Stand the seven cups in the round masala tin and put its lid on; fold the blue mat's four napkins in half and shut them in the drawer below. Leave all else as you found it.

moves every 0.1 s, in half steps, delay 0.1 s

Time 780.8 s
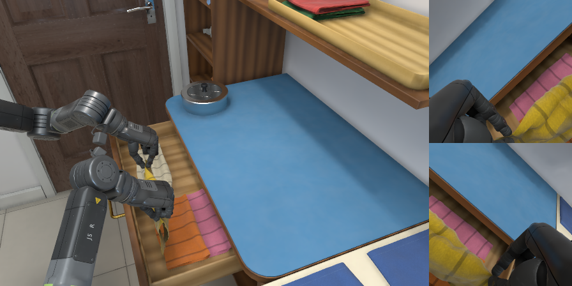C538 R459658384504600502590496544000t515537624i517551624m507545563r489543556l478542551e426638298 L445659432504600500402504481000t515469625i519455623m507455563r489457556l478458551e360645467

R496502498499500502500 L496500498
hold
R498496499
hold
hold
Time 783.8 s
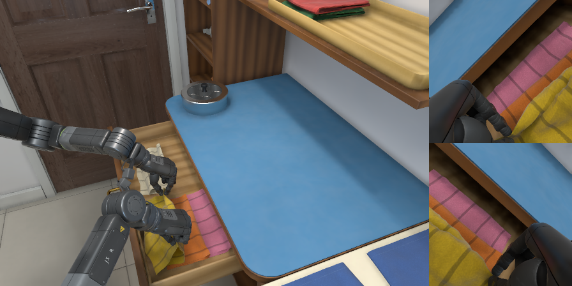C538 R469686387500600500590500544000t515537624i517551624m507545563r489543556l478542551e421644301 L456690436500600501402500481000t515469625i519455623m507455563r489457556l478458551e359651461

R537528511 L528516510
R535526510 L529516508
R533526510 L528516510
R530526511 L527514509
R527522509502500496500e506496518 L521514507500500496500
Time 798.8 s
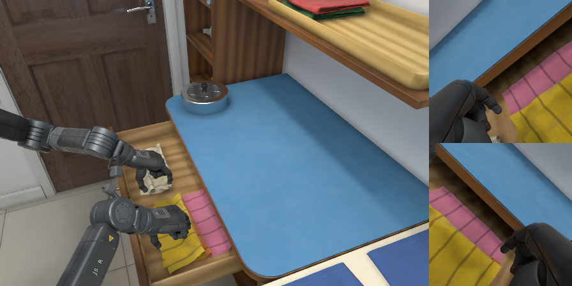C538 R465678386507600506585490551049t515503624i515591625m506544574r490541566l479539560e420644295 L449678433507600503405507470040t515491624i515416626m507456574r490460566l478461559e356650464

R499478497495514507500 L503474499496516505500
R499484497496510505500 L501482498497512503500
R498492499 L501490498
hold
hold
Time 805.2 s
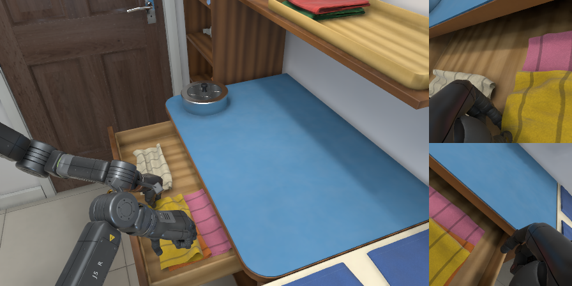C538 R469670373503600502590496543049t515503624i515591625m506544574r490541566l479539560e422639287 L443702435498600497460496409000t516461623i517446624m506456565r490458557l478459552e360660443

L498496499t499502501i499498501m500500504r500501504l501501503
L498494499t500501500i500499500m500500504l501501503
L498492499m500500503r500500502
Lr500500502l500500502
Lm500500502
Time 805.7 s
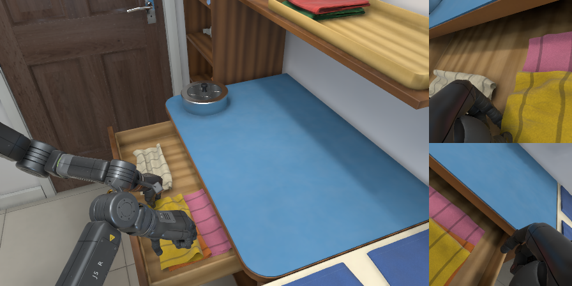C538 R469670373503600502590496543049t515503624i515591625m506544574r490541566l479539560e422639287 L443701435498600497460496409000t515462624i516444625m506456571r490459562l479461556e360660443

Lr500500502
hold
Lm500500501l501500501
L499498502t500504501i500496501
L500498504t500511501i499489501m500500502r500500501l500500501
L500496504t500516501i499485501l500500501
L500496504t500513500i499487500r500501501
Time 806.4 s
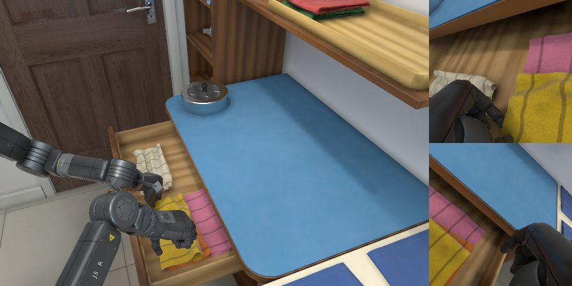C538 R469670373503600502590496543049t515503624i515591625m506544574r490541566l479539560e422639287 L443701436498600497460496409011t515471625i516435626m506456574r490459565l478460559e360660443

L499496506
L499496506
L502496505
L502496505
L500494504
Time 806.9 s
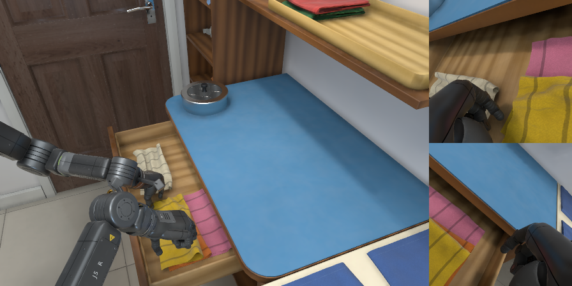C538 R469670373503600502590496543049t515503624i515591625m506544574r490541566l479539560e422639287 L444701437498600497460496409022t515479624i515427626m506456574r490460566l479460559e361659444

L500492504
L499484502
L499478502
L499474502
L499474502
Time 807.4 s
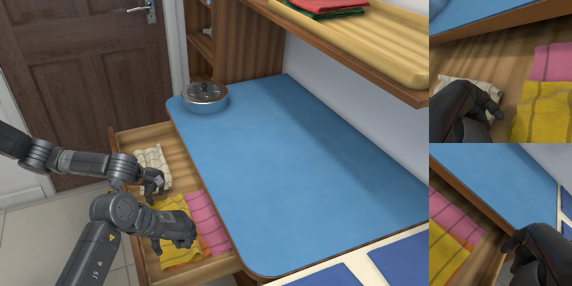C538 R469670373503600502590496543049t515503624i515591625m506544574r490541566l479539560e422639287 L444697438498600497460496409022t515479624i515427626m506456574r490460566l479460559e361659444

L497476501
L498474499
L499472497501506498500
L500472496501512498500
L499470493503520497500
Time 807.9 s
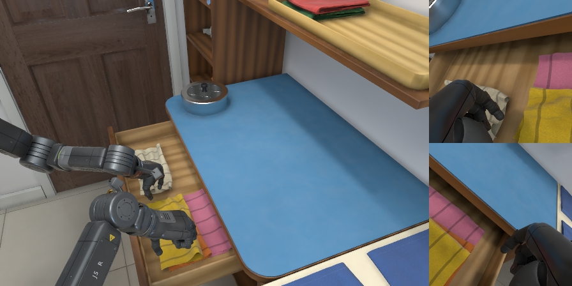C538 R469670373503600502590496543049t515503624i515591625m506544574r490541566l479539560e422639287 L444690437499600497456497410022t515479624i515427626m506456574r490460566l479460559e362658446

L499468491504526495500e495492526
L499468491504528495500
L498466490504530495500
L498466488504530495500
L500468489506528496500
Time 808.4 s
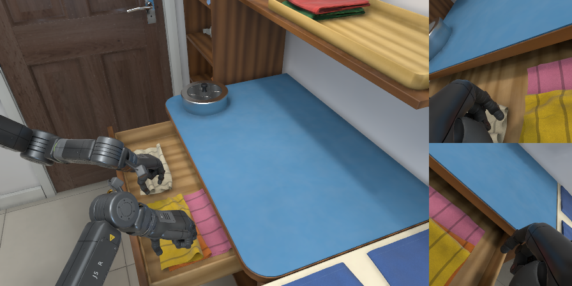C538 R469670373503600502590496543049t515503624i515591625m506544574r490541566l479539560e422639287 L445681435503600501434503425022t515479624i515427626m506456574r490460566l479460559e360656453

L500466489504528495500
L499466491504528495500
L498468490504528495500
L497468492504528495500
L499472493503524497500
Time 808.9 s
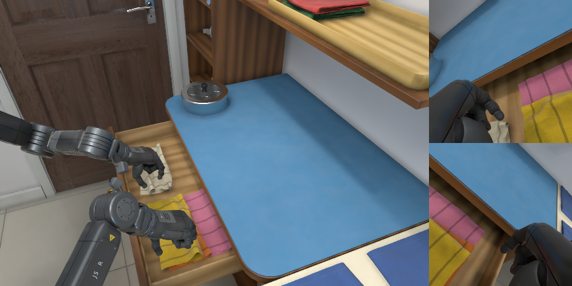C538 R469670373503600502590496543049t515503624i515591625m506544574r490541566l479539560e422639287 L445673432508600505417509445022t515479624i515427626m506456574r490460566l479460559e358653458

L500478496503518499500
L500486496501510498500
hold
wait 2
Lt500501500i500499500m500500501
Lt500508501i500490501m499499511r500501505l500501501
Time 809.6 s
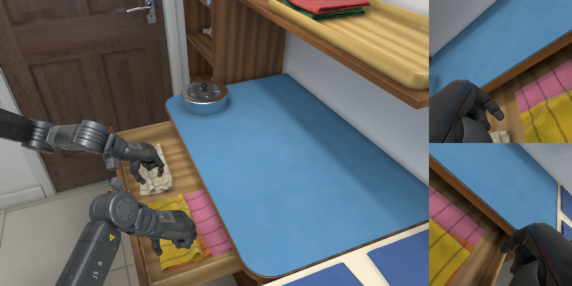C538 R469670373503600502590496543049t515503624i515591625m506544574r490541566l479539560e422639287 L445670432509599505412510453022t515479624i515427626m506456574r490460566l479460559e358652460

Lt500520502i502479502m498491532r499498527l502504513
Lt500527500i504473500m497463547r496471551l499491538
Lt500525497i503481498m498441538r497444549l493459547
Li504488497m499447519r499441528l491437530
Lm501470503r500459505l494448508
